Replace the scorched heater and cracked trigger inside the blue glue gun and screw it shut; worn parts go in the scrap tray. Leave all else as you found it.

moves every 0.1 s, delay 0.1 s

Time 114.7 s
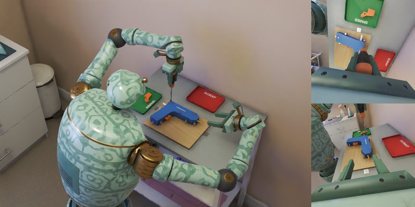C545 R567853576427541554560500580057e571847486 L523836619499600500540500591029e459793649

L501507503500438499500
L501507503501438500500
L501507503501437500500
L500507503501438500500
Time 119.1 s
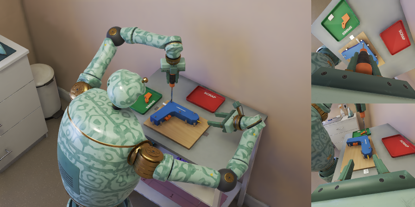C545 R567853576427541554560500580057e571847486 L523836619500600500600500496029e457789648

L500507500500478500500
L501507500500454501500e505510503
L502507501499442501500
L502507501499439500500
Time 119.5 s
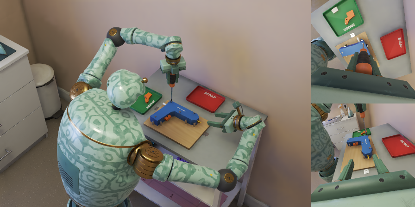C545 R567854576427541554560500580057e571847486 L523836619500600501589500546029e458791648

L501507502500438500500
L502507502500439500500
L502507502500439500500
L501507502500439500500
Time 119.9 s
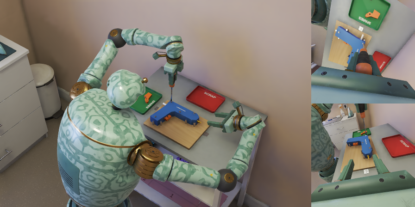C545 R567853576427541554560500580057e571847486 L524836620499600501523499597029e459793649

L500507503500438500500
L500507503500438500500
L499507503500439500500
L499507502500439500500e501515506
